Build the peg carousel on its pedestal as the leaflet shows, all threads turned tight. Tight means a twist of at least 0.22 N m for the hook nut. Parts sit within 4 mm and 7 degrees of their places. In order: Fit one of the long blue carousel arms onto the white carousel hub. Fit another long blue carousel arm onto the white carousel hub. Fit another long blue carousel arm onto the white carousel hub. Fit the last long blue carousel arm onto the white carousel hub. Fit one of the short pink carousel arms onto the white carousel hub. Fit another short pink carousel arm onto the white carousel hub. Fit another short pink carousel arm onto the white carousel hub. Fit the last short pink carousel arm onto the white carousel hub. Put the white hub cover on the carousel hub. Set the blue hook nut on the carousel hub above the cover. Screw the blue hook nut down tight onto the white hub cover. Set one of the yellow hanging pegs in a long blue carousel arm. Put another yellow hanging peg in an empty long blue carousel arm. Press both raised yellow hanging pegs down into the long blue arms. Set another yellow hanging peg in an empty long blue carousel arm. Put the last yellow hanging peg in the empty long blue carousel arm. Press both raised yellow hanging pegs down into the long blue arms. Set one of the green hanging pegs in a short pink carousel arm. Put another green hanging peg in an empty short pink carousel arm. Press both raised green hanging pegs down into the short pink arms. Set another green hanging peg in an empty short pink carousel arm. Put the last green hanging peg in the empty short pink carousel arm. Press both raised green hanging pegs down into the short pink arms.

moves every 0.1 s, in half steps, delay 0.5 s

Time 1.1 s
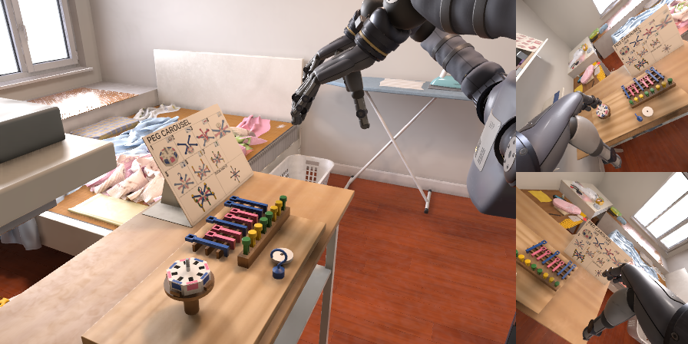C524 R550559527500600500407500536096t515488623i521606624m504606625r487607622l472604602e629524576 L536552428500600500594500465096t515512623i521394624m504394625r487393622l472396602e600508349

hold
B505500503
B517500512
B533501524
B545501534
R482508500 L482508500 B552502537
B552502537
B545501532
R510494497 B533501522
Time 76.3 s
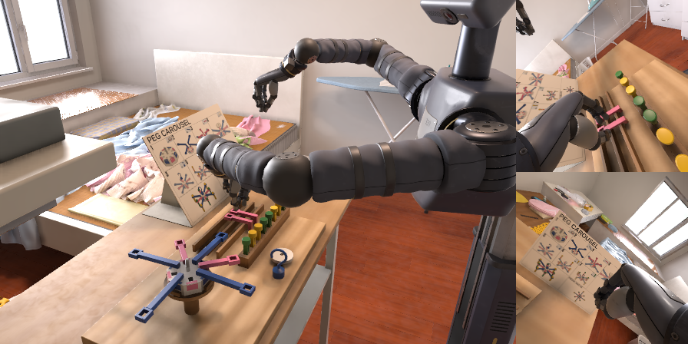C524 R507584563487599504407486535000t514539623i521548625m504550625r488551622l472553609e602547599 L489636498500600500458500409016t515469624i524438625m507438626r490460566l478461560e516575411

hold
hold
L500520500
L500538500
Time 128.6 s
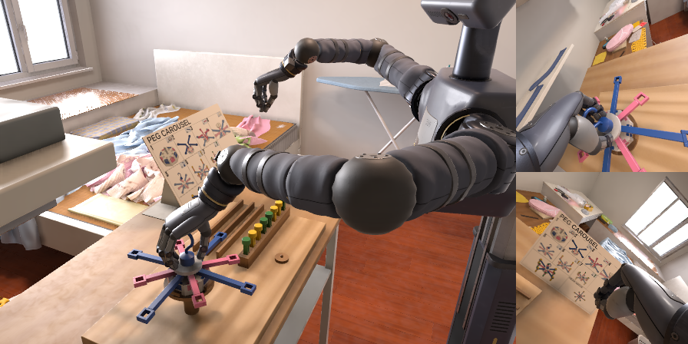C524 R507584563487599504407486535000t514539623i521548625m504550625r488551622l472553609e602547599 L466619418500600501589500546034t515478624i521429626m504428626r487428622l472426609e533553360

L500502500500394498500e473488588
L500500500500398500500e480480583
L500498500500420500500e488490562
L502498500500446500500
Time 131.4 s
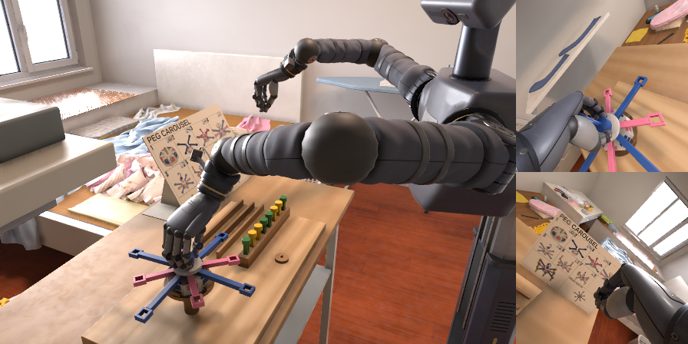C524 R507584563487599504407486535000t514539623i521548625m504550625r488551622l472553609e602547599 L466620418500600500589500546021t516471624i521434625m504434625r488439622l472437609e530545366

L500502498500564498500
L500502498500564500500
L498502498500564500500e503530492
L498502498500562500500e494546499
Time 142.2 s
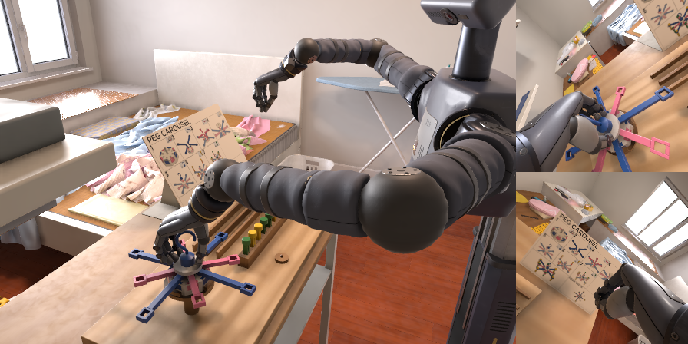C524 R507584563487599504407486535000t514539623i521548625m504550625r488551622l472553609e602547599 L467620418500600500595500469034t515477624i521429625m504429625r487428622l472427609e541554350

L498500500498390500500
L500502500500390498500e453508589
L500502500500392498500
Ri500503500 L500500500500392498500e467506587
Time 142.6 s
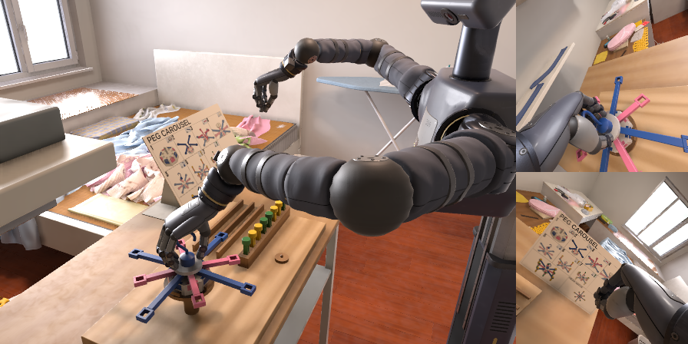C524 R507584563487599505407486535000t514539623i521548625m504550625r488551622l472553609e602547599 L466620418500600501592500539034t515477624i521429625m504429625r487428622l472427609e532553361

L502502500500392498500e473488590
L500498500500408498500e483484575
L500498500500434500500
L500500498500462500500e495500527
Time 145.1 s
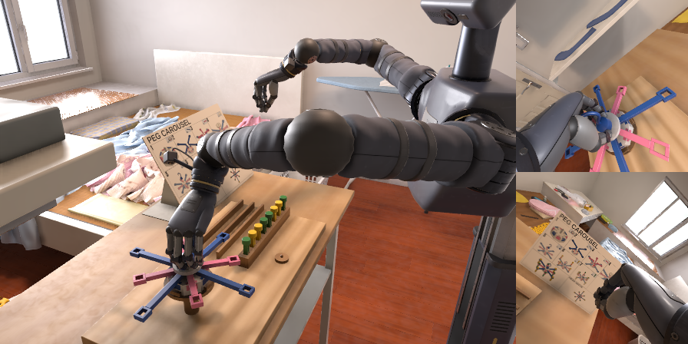C524 R507584563487599504407486535000t514539623i522548625m504550625r488551622l472553609e602547599 L466621418500600499561500579021t516471624i522434625m503435625r487440622l472438609e526545373

L502502500502584498500
L500502500502572498500
L500502500500566500500
L500502498500564500500
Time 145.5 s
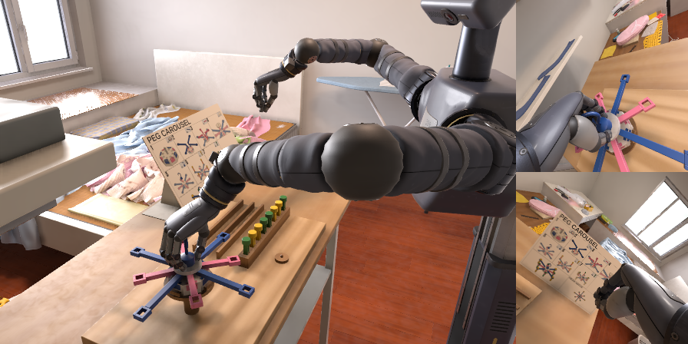C524 R507584563487599504407486535000t514539623i522548625m504550625r488551622l472553609e602547599 L467621418500600500599500512021t516471624i522435625m503435625r487440622l472438609e537548356

L500502498500562500500
L500502500500562500500e494546499
Ri500502500 L500502498500564500500
L500502498500574500500e478544519
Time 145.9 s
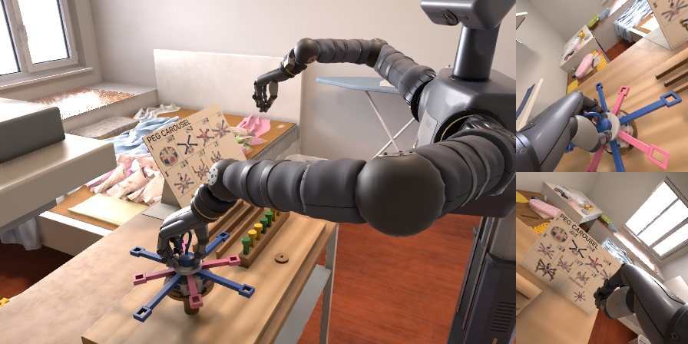C524 R507584563487599504407486535000t514539623i522548625m504550625r488551622l472553609e602547599 L467621418500600500588500453021t515471624i522435625m503435625r487440622l472438609e542551350

L500502500500586500500
L498502500500594500500
L498502500498602500500
L498502500498606500500e438506597
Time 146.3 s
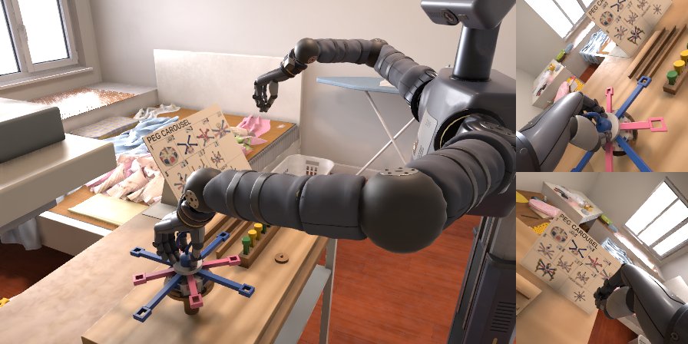C524 R507584563487599504407486535000t514539623i522548625m504550625r488551622l472553609e602547599 L467621418500600500558500418021t515471624i522435625m503435625r487440622l472438609e541559350

L498502500498608500500
L498502500498594500500
L500500500498570498500
L500500502498542498500
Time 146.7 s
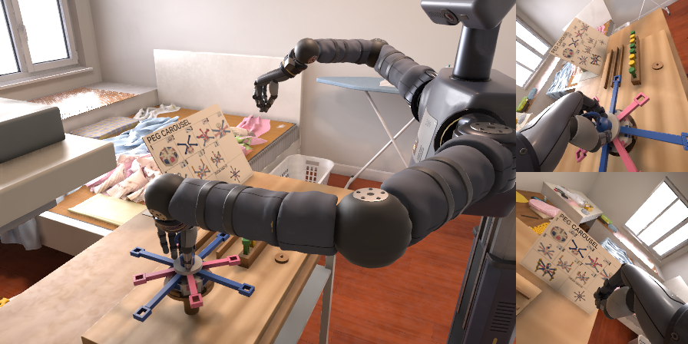C524 R507584563487599504407486535000t514539623i521548625m504550625r488551622l472553609e602547599 L467621417500600501496501400021t516471624i522435625m503435625r487440622l472438609e531566361

L500500502496518500500t498488497i499506498m501503498
hold
hold
hold
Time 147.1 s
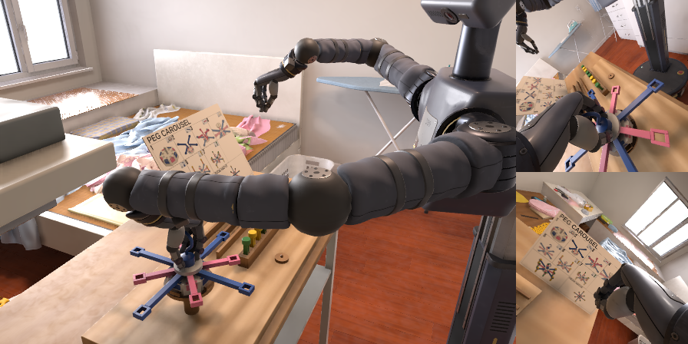C524 R507584563487599504407486535000t514539623i521548625m504550625r488551622l472553609e602547599 L467621417500600502431501428021t516471624i522435625m503435625r487440622l472438609e520567382

L500500502498498500500t498488497m500503499
L500496502498484500500t499494499i500503500m500501500
L500494502498462500500t500501500i500499500m500499500e513492456
L500496502498432500500t501502500i500498500m500499500r500498500l500498500
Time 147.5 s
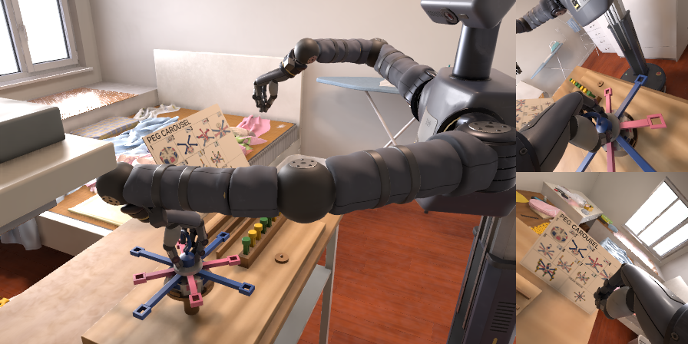C524 R507584563487599504407486535000t514539623i521548625m504550625r488551622l472553609e602547599 L467621417500600501422501437021t516472624i521435625m504435625r487440622l472438609e519567385

L500496500500406500500t501503500i500497500m500498500r500496500l500496500
L502496498500394500500t501503500i500497500m500496500r500495500l500495500e561488390
L504498498500394500500t501503500i500497500r500496500l500496500
L502498500500400502500t500502500r500492500l500492500
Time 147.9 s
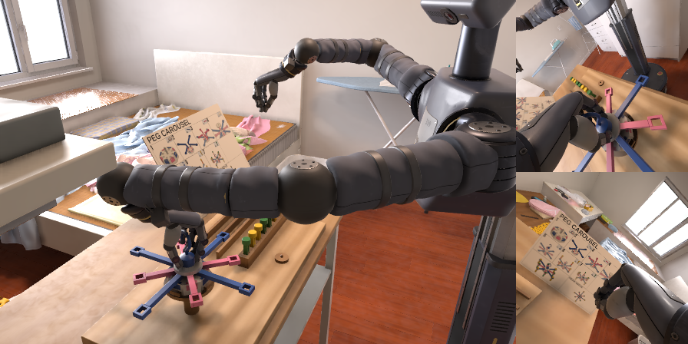C524 R507584563487599504407486535000t514539623i521548625m504550625r488551622l472553609e602547599 L467621418500600501428501431023t515472624i521435625m504434625r487440622l472438609e521566380

L500500502500406502500m500499500e549470443
L500500502500416502500i500499500m500499500
L500500502500426500500
L500500502500432500500
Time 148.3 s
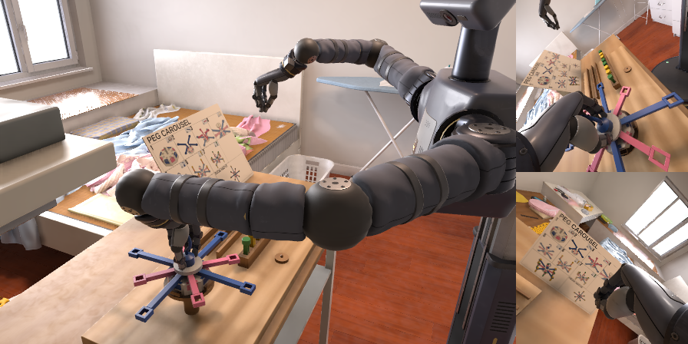C524 R507584563487599504407486535000t514539623i521548625m504550625r488551622l472553609e602547599 L467620418501600499490500401030t516476624i522431625m504431625r487435622l472433609e533564359

L500498500500434500500
L500498502502432500500
L500500502500432500500e495498505
L498500502500430500500
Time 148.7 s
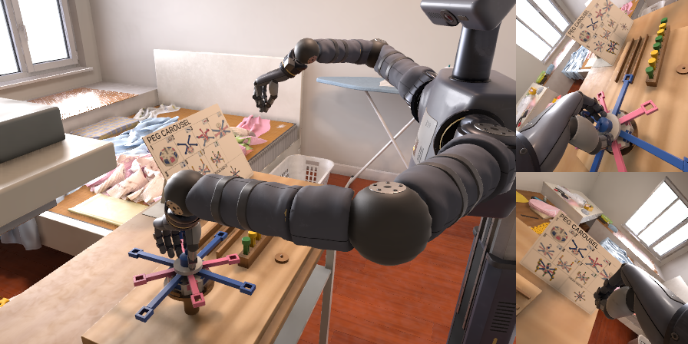C524 R507584563487599504407486535000t514539623i521548625m504550625r488551622l472553609e602547599 L467620418500600499554499416033t516478624i521430625m504429625r487428622l472426609e541558350

L496500500500422502500
L496500500500412502500
L496498502500404500500e454490554
L498500502500398500500
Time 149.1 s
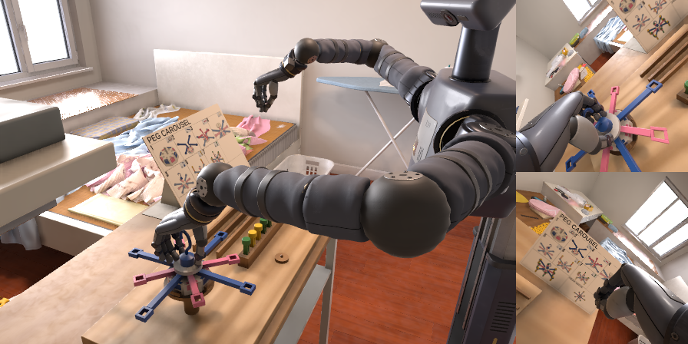C524 R507584563487599504407486535000t514539623i521548625m504550625r488551622l472553609e602547599 L467620418501600500588499453033t516478624i522429625m504429625r487428622l472426609e542556349

L498500500498392500500e444492584
L498502500498392498500
L498500500500392498500
L500500500500392498500e462514583
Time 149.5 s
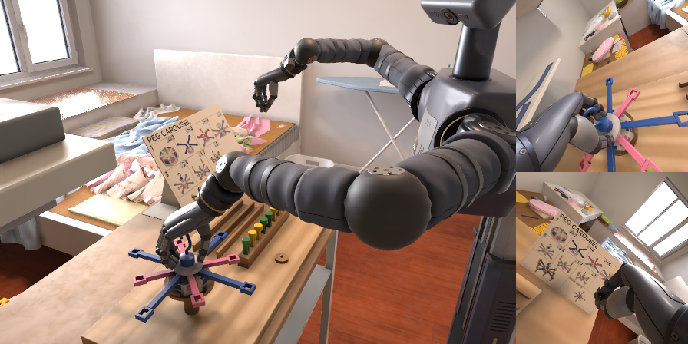C524 R507584563487599505407486535000t514539623i521548625m504550625r488551622l472553609e602547599 L467620418500600501599500513033t516478624i522429625m504429625r487428622l472426609e535555357

L502500498500392498500e468500585
L502502498500394498500e476478586
L500500500500412500500e483474575
L498496500500438500500
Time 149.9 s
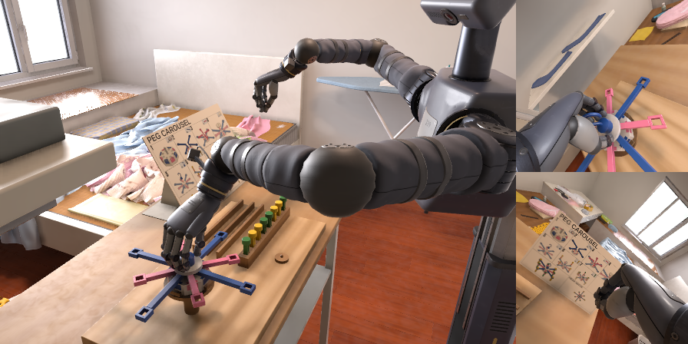C524 R507584563487599504407486535000t514539623i521548625m504550625r488551622l472553609e602547599 L466620418499600500560500580033t516478624i521429625m504429625r487428622l472426609e524556374

L500498500500466500500e495502525
L502500498500488500500
hold
L500500500
